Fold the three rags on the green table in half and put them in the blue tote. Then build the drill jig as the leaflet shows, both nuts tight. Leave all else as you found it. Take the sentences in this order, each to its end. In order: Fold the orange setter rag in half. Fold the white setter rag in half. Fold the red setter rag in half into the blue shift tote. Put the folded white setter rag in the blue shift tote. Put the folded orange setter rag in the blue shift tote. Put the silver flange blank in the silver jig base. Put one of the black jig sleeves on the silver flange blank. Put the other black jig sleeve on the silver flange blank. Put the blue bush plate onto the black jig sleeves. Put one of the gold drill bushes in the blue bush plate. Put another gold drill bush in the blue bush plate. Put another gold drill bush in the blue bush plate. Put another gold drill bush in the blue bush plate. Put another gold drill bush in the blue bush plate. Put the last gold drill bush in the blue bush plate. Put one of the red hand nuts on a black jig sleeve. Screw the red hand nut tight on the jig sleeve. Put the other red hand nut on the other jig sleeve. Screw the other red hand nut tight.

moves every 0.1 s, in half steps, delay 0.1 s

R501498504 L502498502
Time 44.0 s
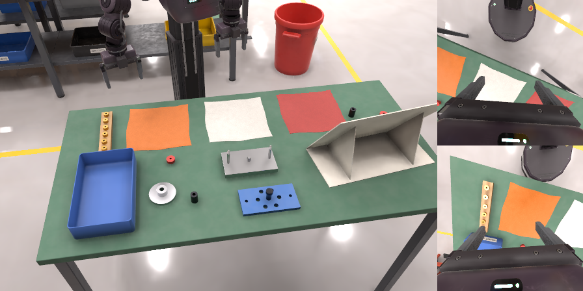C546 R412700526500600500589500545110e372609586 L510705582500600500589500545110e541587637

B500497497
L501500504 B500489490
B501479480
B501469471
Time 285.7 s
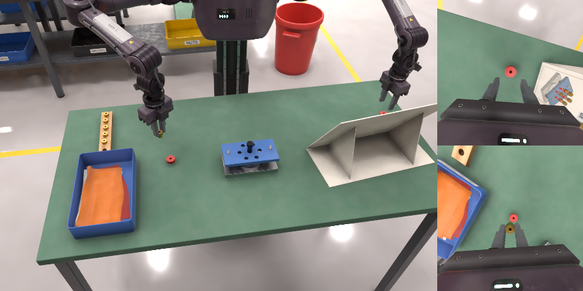C546 R448720478499600500567501574019e392627523 L664739535500600500530500405045e639627591

R597498485e567480424
R595496483e572482429
R595496483e579494434
R597498485e581496441
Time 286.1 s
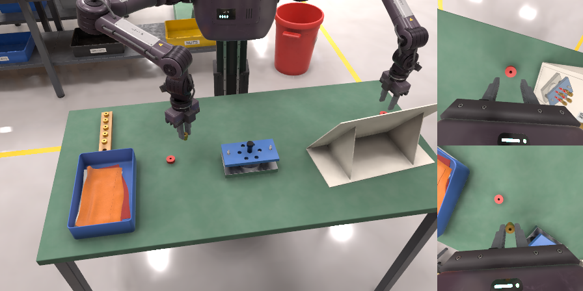C546 R471719474499600500567501574019e407624506 L664738535500600500530500405045e639627591

R597498487e589486447
R595496485e591488453
R597496483e594494460
R597498485e599488467
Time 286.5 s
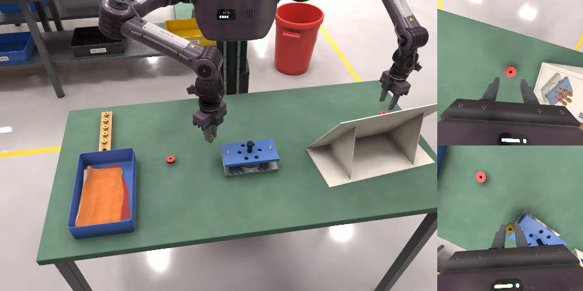C546 R493719471499600500567501574019e426622495 L664738535500600500530500405045e639627592

R595496485e599486475
R595498485e600500482
R593506484e600516488
R591514486e595520495
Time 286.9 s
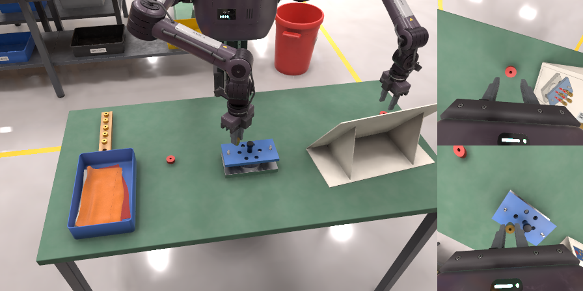C546 R515719467499600500567501574019e447621489 L664738535500600500530500405045e639627592

R569530490 Le503500496
R544540493
R521540496
R506534501
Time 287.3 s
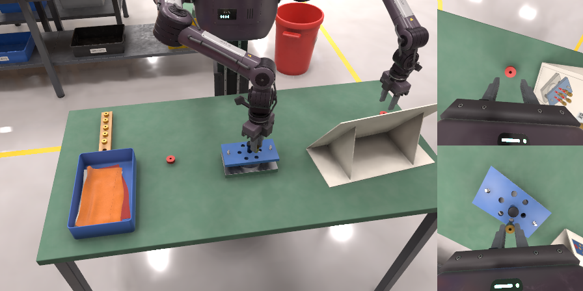C546 R529726464499600500567500574019e465625489 L665739535500600500530500405045e639627592

R500516502
hold
hold
hold
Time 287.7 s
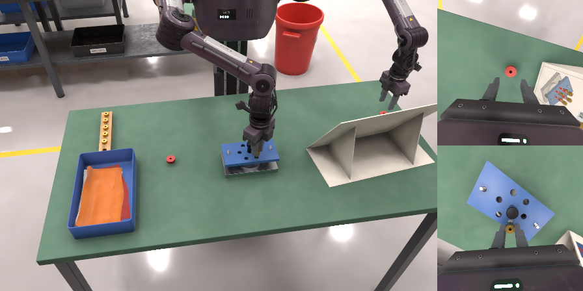C546 R529730464500600500567501574019e467629489 L664738535500600500530500405045e639627592

R498498502
R496498501
hold
R496496501
hold
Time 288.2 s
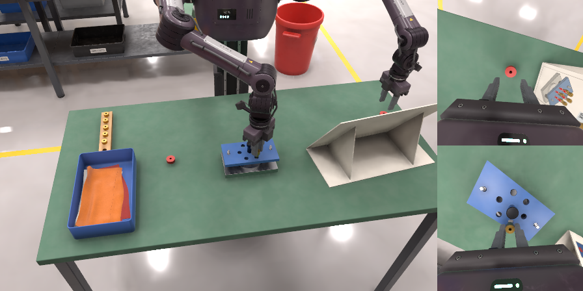C546 R529730464500600500567501574019e466629489 L664739535500600500530500405045e639627592

R497498504
hold
R497500504
R499504506
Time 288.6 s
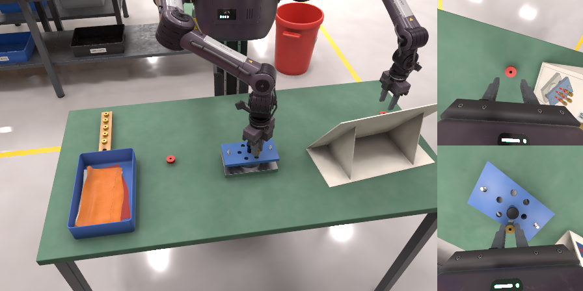C546 R529730464500600500567501574019e466629489 L664739535500600500530500405045e639627592

R499506506
R499506506
R497508504
R497508504
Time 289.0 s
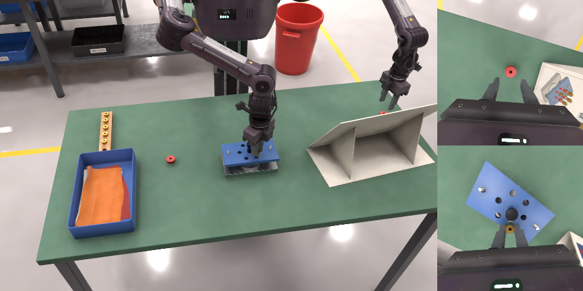C546 R529731465500600500567501574019e466629489 L664739535500600500530500405045e639627592

R497508504
R498506502
R498506502
R497506504
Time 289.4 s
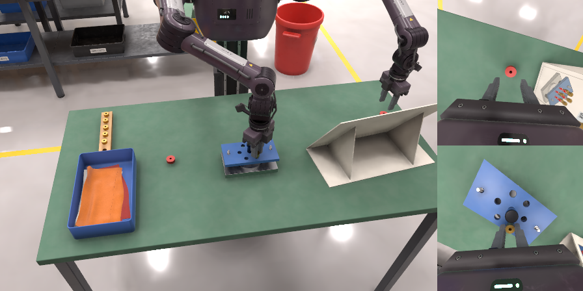C546 R529733465500600500567501574019e467631489 L664739535500600500530500405045e639627592

R497508504
R498508502
R498506502
R498506502
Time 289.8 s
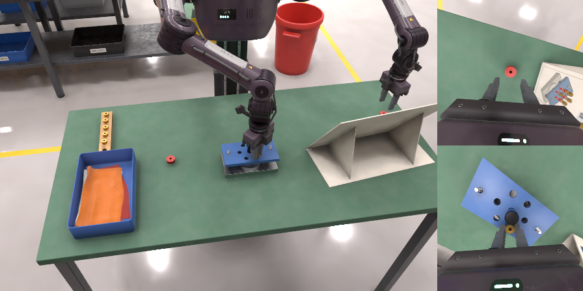C546 R529735465500600500567501574019e467632489 L664739535500600500530500405045e639627592

R500506502
R498498502
hold
hold
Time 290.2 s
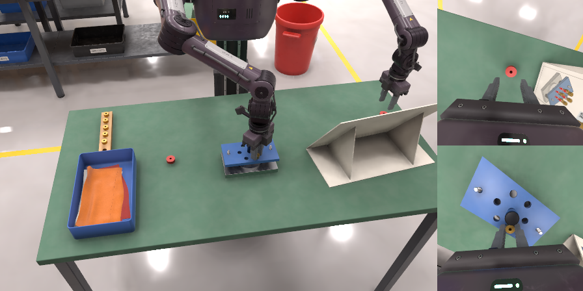C546 R529735465500600500567501574020e467632489 L664738535500600500530500405045e639627591

hold
hold
hold
R499498504500500500510
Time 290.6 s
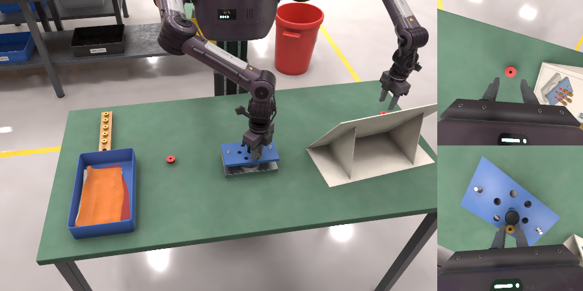C546 R529736465500600500567501574020e467632489 L664739535500600500530500405045e639627592

R499498504500500500508
hold
hold
R498496502
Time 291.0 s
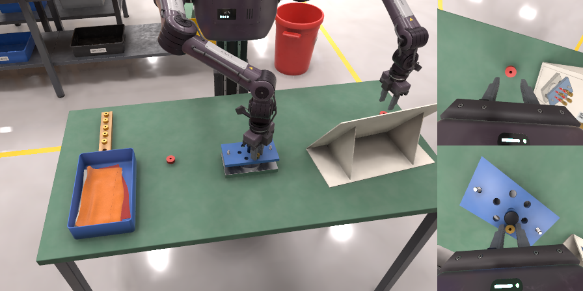C546 R529735465499600500567501574029e468632489 L664739535500600500530500405045e639627592

R498484502
R498468502
R495450503
R487440505
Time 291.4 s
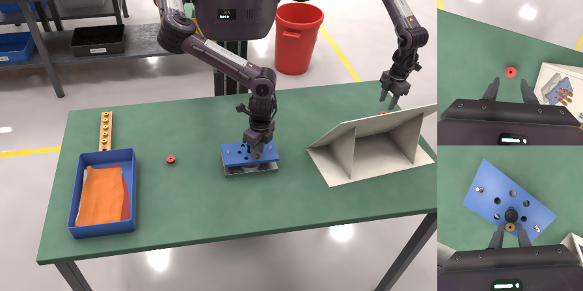C546 R529732465499600500567501574028e467631489 L664739535500600500530500405045e639627592

R454450513
R422468521e423470498
R403484525
R399494526500500500506
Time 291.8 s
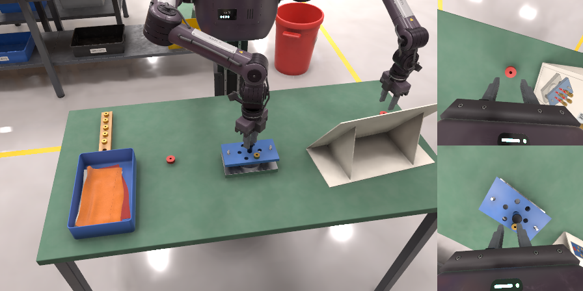C546 R520722467500600499567501574028e455624488 L665739535500600500530500405045e639627592

R401500525
R403502525502500500500
R405502525e417492526
R403504525e418490532
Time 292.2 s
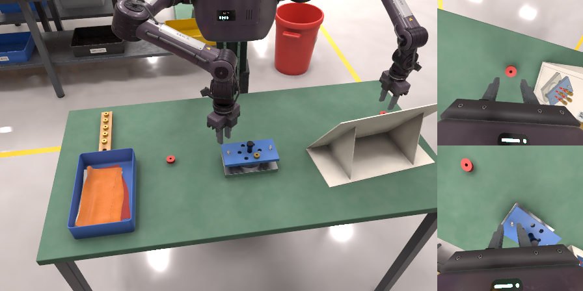C546 R498722472500600500567500574028e434622492 L664738535500600500530500405045e639627592

R403506527e423494537
R401506527e421498545
R401504525e422498551
R401506527e427502557
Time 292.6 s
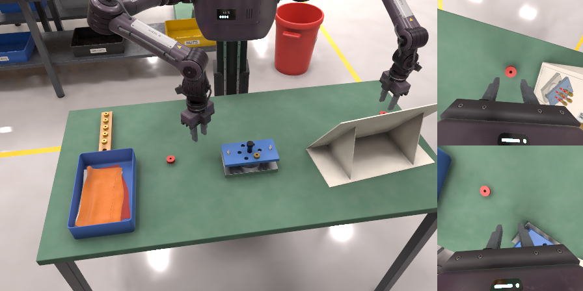C546 R477723477500600500567500574034e415620501 L664739535500600500530500405045e639627591

R403506525e430498561
R403506525
R403506525
R403506527e438524585
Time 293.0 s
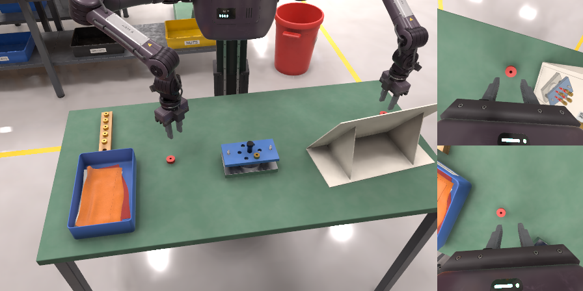C546 R456724482500600500567500574034e399621515 L664738535500600500530500405045e639626591

R401504525e445524589
R401506525500502500500e456516587
R401506525
R401508525
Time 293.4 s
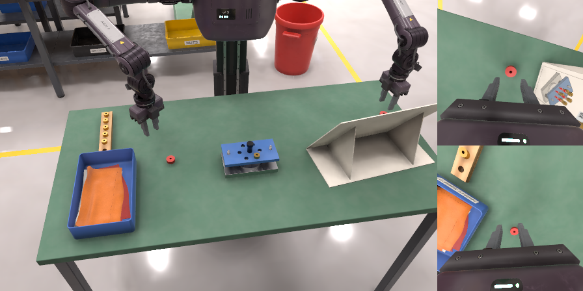C546 R434725487500600500567500574034e386625534 L664738535500600500530500405045e639627591

R403508525
R403506525
R403506525
R403510525
